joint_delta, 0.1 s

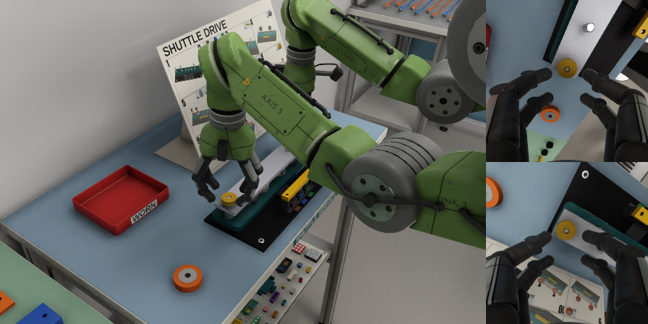R joints -3 -13 60 66 62 -150 -56, 486 -177 980, 0 0 -100, -51 86 0, 37, tips 18 -26 146, 18 27 146, -18 27 146, -18 -26 146. L joints -13 -27 85 47 48 -132 86, 464 109 980, 0 0 -100, -91 -42 0, 37, tips 18 27 147, 18 -27 147, -18 -26 147, -18 27 147. Torso joints 811. Base. Camera 75 637 1530, 45 -67 -59, -82 -57 2

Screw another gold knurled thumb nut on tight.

R490486502512502496232501i500501500m500500500r500501500 L490486502512500499795500t500501500i500499500m500500500r500500500 B500500500
